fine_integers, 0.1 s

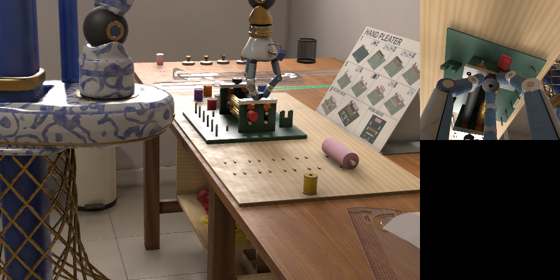R 451 43 927, 0 1 -100, -100 -2 0, 22, tips 0 -18 145, 18 9 146, -16 10 146. Base. Camera 296 -1752 1338, 2 96 -29, 100 -1 2
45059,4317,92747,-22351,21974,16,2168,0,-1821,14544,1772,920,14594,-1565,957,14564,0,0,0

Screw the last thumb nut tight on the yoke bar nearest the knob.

45032,4235,92923,-22542,21779,16,886,0,-1921,14544,1872,920,14594,-1665,957,14564,-2,-4,-1
